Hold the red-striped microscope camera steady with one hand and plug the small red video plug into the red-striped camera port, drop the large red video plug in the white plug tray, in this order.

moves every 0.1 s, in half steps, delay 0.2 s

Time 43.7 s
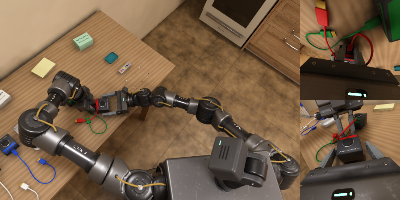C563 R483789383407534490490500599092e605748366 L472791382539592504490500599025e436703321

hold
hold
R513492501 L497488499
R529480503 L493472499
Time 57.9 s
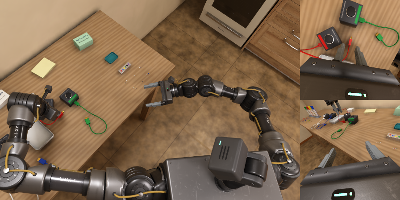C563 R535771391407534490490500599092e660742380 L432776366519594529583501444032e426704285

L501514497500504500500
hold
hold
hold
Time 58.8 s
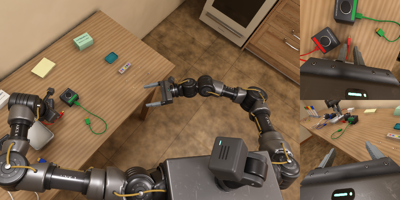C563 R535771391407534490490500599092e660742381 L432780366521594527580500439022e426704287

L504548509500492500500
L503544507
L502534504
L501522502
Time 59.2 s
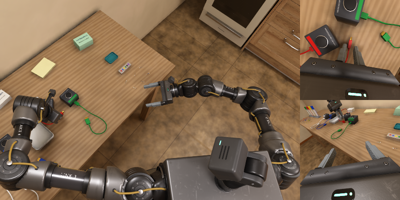C563 R535771391407534490490500599092e660742381 L433788367519594529584500446022e426705288

L502512499
L502506499
hold
hold
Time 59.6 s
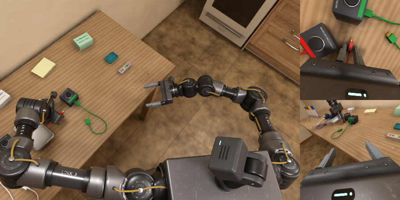C563 R535771391407534490490500599092e660742381 L433793368518594529584500446022e426706290

hold
L500498500500500500478
hold
hold
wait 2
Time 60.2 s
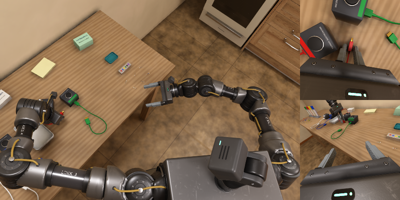C563 R535771391407534490490500599092e660742380 L433793368518594529584500446016e426706290

hold
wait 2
L499488498
L498474496
L497454493500498500500
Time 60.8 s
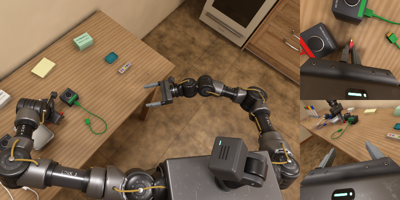C563 R535771391407534490490500599092e660742380 L433793368518594529584500446010e426706290

L494444490500494500500
L485448485503482501500
L477462481504468500500
L468482476507454501500
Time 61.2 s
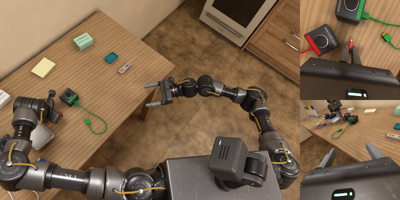C563 R535771391407534490490500599092e660742380 L432786367518594529585500448010e426706287

L462492472507442501500
L459500470509436501500
L459500470509434501500
L461502469509436501500
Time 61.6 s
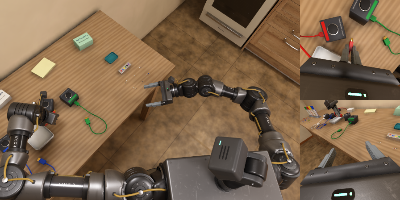C563 R535771391406534490490500599092e660742380 L428781363510593535595502468010e426709277

L461502469510438502500
L461504469510438502500
L460502467507438501500
L460502467507436501500e503514481
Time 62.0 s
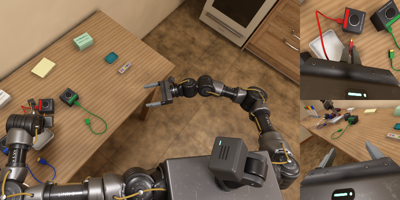C563 R535771391407534490490500599092e660742380 L419781357491590542599503515010e426713267

L460502467507436501500
L465508469507442501500
L471512473507454501500
L481516482504470500500
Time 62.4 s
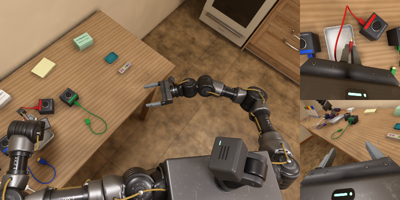C563 R535771391407534490490500599092e660743381 L411782350473588539584502554010e427715263

L490516491503486501500
L497510497
hold
L502500499500500500500
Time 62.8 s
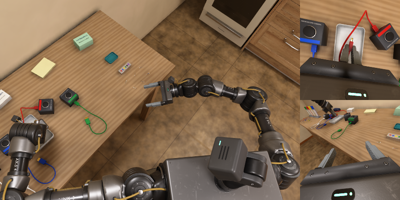C563 R535771391407534490490500599092e660743381 L407784347465587535570500572010e427715262

hold
hold
L500504500
L500512500
L499522498
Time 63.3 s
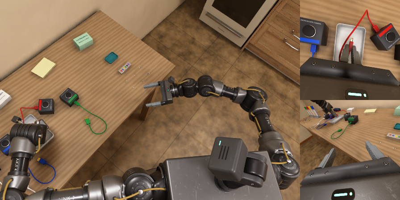C563 R535771391407534490490500599092e660743381 L407785347464586535569500572010e427715262

L500530500
L500526500
L502520499
hold
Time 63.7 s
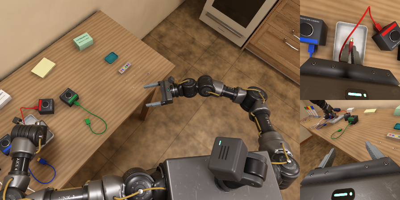C563 R535771391407534490490500599092e660743381 L407789347464587535569500572010e427715263

L502502499500500500519
hold
hold
hold
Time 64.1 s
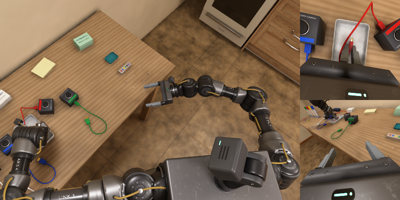C563 R535771391407534490490500599092e660743381 L407791346464586535569500572010e427715263

L500500500
hold
hold
L502490499
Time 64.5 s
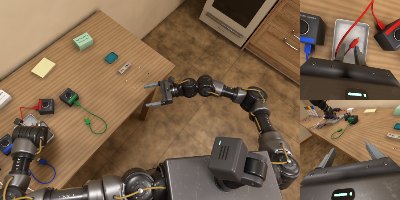C563 R535771391407534490490500599092e660743381 L407791347464587535569500572029e427715263

L501478497
L505456496
L510438492
L518422486501500502500
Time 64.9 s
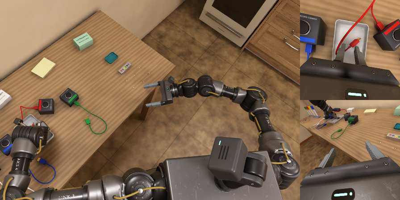C563 R535771391407534490490500599092e660743381 L407790346464587535569500572029e427715263

L524416479503500503500
L528416473504500505500
L529424471504498505500e502482480
Re500498500 L524442475e502466484
